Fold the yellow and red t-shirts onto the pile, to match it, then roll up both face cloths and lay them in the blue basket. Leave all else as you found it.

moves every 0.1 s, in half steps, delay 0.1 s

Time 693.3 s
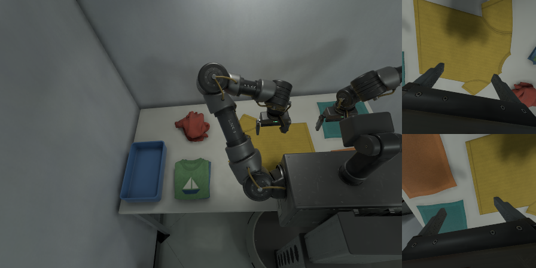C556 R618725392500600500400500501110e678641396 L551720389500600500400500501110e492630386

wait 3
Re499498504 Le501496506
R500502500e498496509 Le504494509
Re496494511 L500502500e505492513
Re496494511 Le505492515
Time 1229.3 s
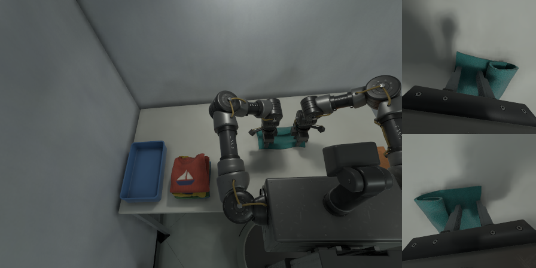C556 R592769402500600500497500400034e643668389 L552769403501600500503500600035e500670391

hold
R500508500498500500497
hold
R500506500
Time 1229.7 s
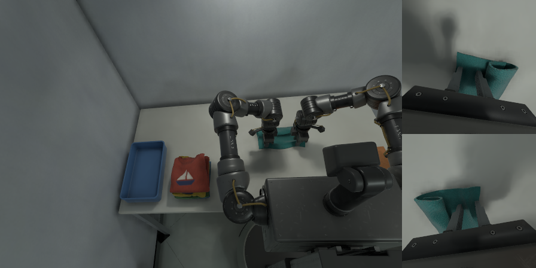C556 R592769402500600500497500400028e643668389 L552769403501600500502500600030e500670391

R500506500500500500500
hold
hold
R500506500500500500503
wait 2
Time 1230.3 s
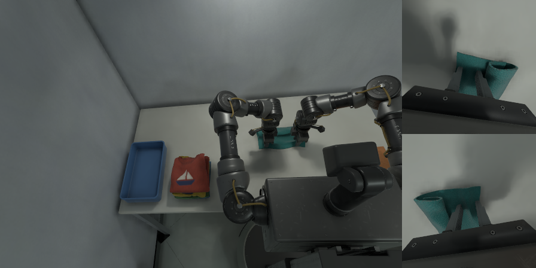C556 R592769402500600500497500400031e643668389 L552769403501600500502500600030e500670391

R500506502500500500497
hold
hold
R500506500498500500509
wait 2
R500508500500500500500
hold
R500506500
hold
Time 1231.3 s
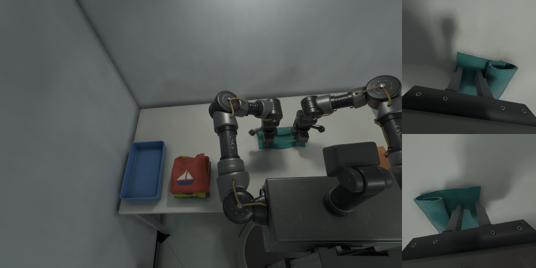C556 R592769402500600500497500400030e643668389 L552769403501600500502500600030e500670391

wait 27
R500508500500500500496 L498508500500500500495
hold
R500506500500500500497 L500506500
hold
L500506502498500502497
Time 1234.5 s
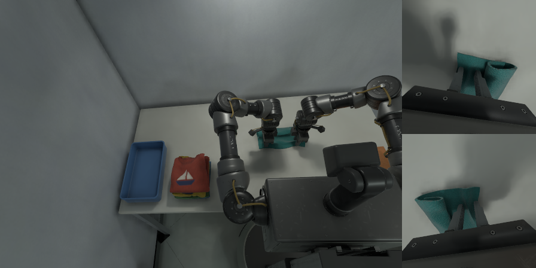C556 R592769402500600500497500400023e643668389 L552769403501600500502500600026e500670391

hold
R500506502500500500497 L500506500500500500497
hold
R500506502498500500497
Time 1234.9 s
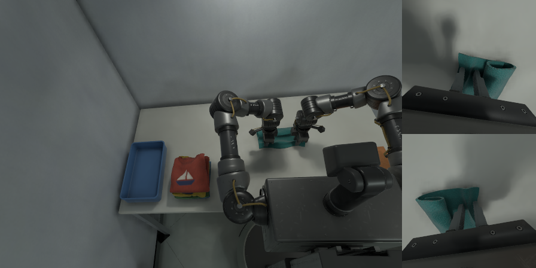C556 R592769402500600500497500400021e643668389 L552769403500600500502500600020e501669391

hold
R502506500500500500497 L498506500500500500495
hold
hold
